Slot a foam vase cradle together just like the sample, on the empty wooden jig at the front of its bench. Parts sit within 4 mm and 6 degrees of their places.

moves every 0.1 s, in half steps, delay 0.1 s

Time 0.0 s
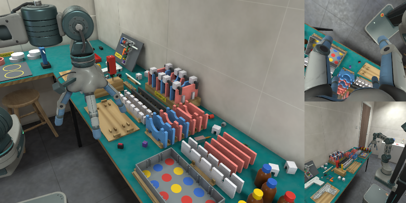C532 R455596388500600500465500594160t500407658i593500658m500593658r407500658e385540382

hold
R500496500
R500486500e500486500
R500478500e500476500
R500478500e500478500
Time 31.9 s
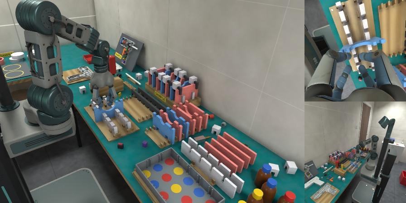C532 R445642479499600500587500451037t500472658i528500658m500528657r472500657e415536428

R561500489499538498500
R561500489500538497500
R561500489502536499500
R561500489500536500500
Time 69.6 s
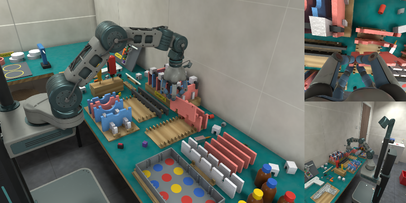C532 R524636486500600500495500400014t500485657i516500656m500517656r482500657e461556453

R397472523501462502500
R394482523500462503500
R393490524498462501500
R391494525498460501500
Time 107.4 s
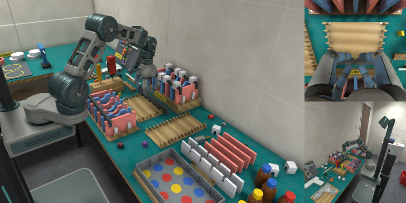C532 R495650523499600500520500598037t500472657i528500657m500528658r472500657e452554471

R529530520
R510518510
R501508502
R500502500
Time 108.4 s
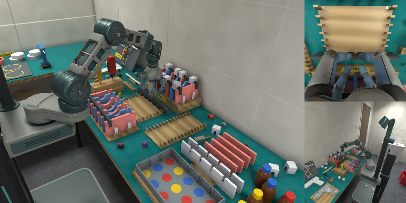C532 R501657527500600500520500598037t500472657i528500657m500528658r472500657e457561478

R502530499
R500518500
R498510501
hold
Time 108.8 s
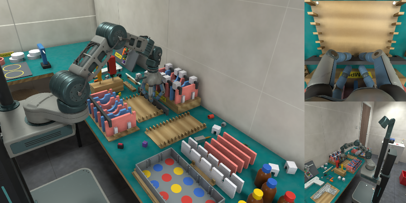C532 R501663526500600500520500598037t500472657i528500657m500528658r472500657e459564479

R500500500
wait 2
Rt500505500i496500500m500494500r505500500
hold
Rt500505500i495500500r505500500
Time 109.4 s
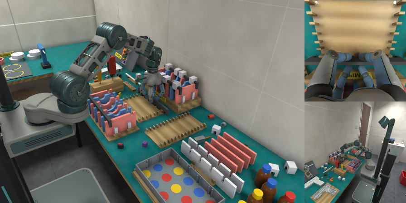C532 R501664526500600500520500598032t500474657i526500657m500526658r474500657e459564479

Rt500505500i495500500m500494500r505500500
Rt500505500i495500500m500494500r505500500
Rt500505500i495500500m500494500r505500500
Rt500500499i495500500m500499500r505500500
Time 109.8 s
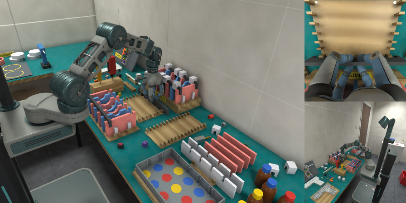C532 R501664526500600500520500598021t500480658i521500657m500520658r479500658e459564479

Rt500502499i497500499m500496498r503500499
Rt500505497i493500496m500491495r507500496
Rt500507497i492500495m500489494r508500495
R500488500
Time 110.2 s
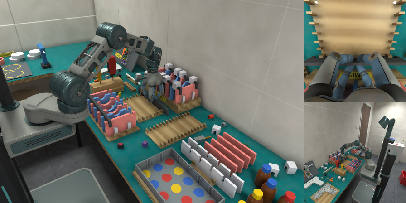C532 R501664526500600500520500598018t500481657i519500657m500518657r482500657e459564479

R500464500m500491496
R487448490m500492497
R464442475
R443448462m500493497r505500498
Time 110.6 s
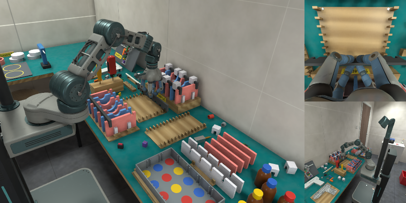C532 R499656525500600500520500598014t500483656i518500656m500516656r483500656e457561477

R431456454
R425464450
R424466449
R422466450
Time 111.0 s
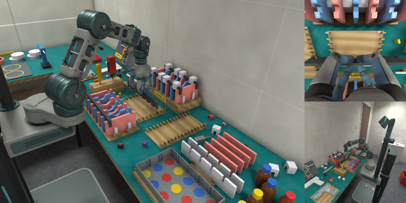C532 R484647515500600501520499598014t500483656i518500656m500516657r483500656e446550465

R422466450
R424468449498500501500
R424468449
R432478455
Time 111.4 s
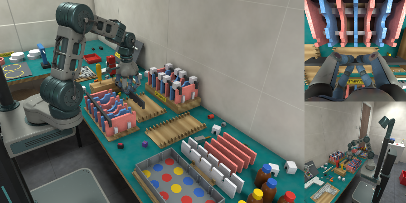C532 R468640504501600500520499598014t500483656i518500656m500516657r483500656e434542452

R448496465
R468508480
R486510493
R497506500
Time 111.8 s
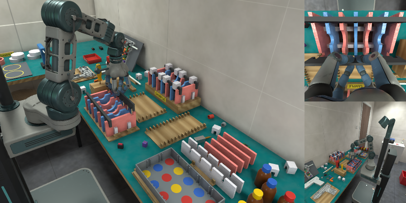C532 R458639498500600500520500598014t500483656i518500656m500516657r483500656e426538443

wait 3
R500500500
hold
hold
R499518498500502500500e498508501
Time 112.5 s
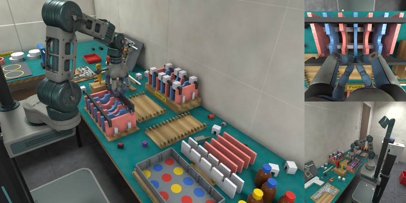C532 R458639498500600500520500598014t500483656i518500656m500516657r483500656e426538444

R499534496502504499500
R499536496
R500528500
R500526500
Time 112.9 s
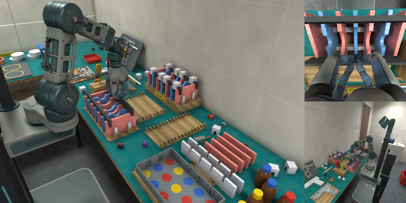C532 R458645497500600500522499598014t500483656i518500656m500516657r483500656e427540446

R499524498
R500516500
hold
hold
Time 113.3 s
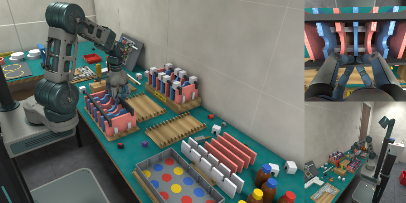C532 R458648498501600501522499598012t500484656i517500655m500515656r484500656e428541447

hold
R499484498
R499466498
R500468500
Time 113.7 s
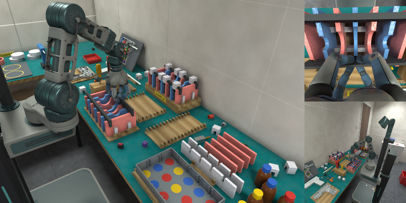C532 R458648498501600501522499598013t500484656i517500655m500515656r484500656e428541446

R500484500
hold
hold
Rt500503499i495499497r505499497
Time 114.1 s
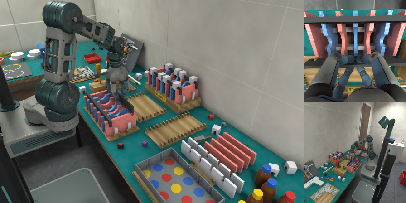C532 R458643497501600501522499598013t500483656i517500655m500515656r484500656e427540444

Ri495499497r505499497
Ri495499498r505499497
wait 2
R501512502501502502500i494499498m501494497r505499498
R503524503503502503500
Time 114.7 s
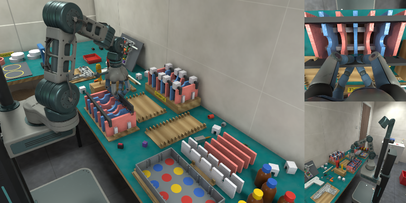C532 R458643497501600501522499598013t500483656i517500656m500515656r484500655e427540444

R503528500
R502526499
R500524500
R499524498i495499497m501495498r505499498
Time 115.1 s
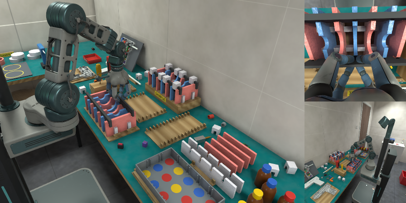C532 R458648498499600502523498597012t500483656i517500656m500515656r484500656e428541447

R499520498i494499498m501496499r505499498
Ri494499498m501496499r505499498
Ri494499498m501496499r505499498
Ri494499497m501495498r505499498
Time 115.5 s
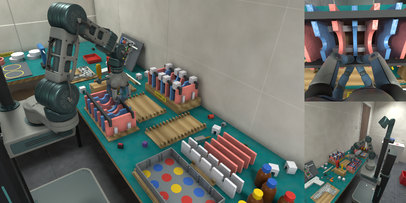C532 R458651498500600503523498597013t500483656i517500656m500515656r484500656e429541448

Ri494498497m501495498r505498498
Rt500502499i497499498m500497499r503499499
Rt500501500i499500500m500499500r501500500
R500504500t500498500i502500500m500502500r498500500
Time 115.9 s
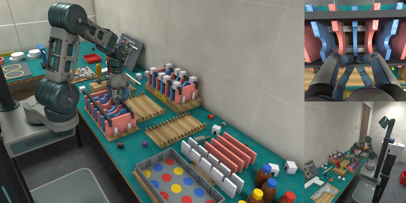C532 R458651498499600502523498597013t500483656i517500656m500515656r484500656e429541448

Rt500496500i504500500m500504500r496500500
Rt500490500i510500500m500512500r490500500
Rt500487501i512500501m500516502r487500501
Rt500490501i511500501m500517502
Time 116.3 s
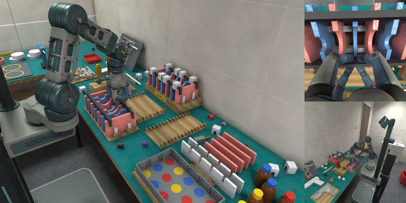C532 R458651498499600502523498597020t500479656i521500656m500518655r480500656e429541448

Rt500496501i505500501m500508502r494500501
R500488500m500501500
R498466501i499500500m500498500
R488446507500506500500
